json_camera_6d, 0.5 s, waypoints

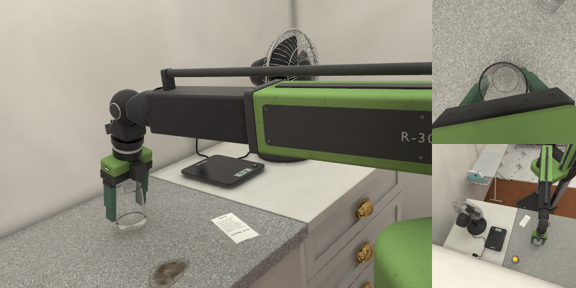R -211 148 946, -12 87 47, 61 -31 73, 79. Camera 462, -12 -95 -30
{"arm": {"position": [-0.211, 0.148, 0.946], "rotation": [-0.781, -0.374, 0.500, 0.614, -0.310, 0.726], "gripper": 0.079}}

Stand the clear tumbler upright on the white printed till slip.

{"arm": {"position": [-0.021, 0.124, 0.912], "rotation": [-0.675, -0.425, 0.604, 0.733, -0.290, 0.615], "gripper": 0.068}}
